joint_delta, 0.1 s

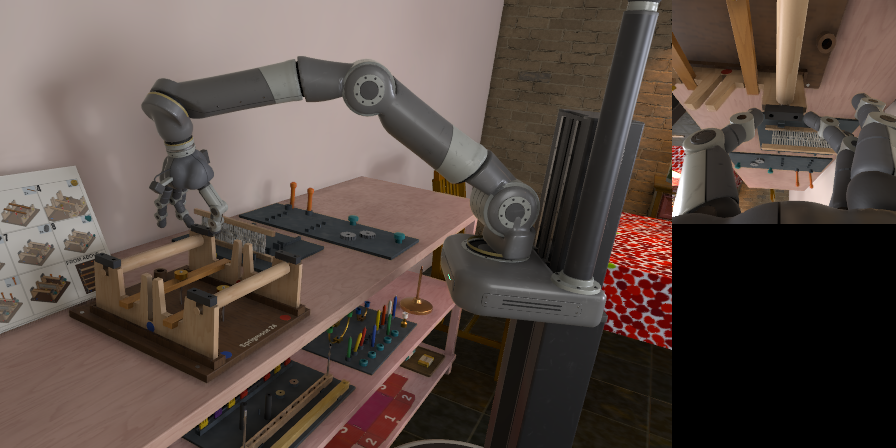R joints -8 50 -4 56 -44 103 1, 722 0 153, -16 -27 -95, 90 -44 -3, 55, tips 0 -41 175, 30 97 175, 0 38 178, -30 96 176. Torso joints 719. Base. Camera 374 1137 543, 4 -95 -30, -99 -6 9

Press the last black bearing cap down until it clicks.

R500500496481492524482509t500496500i500519489m500504500r500517490
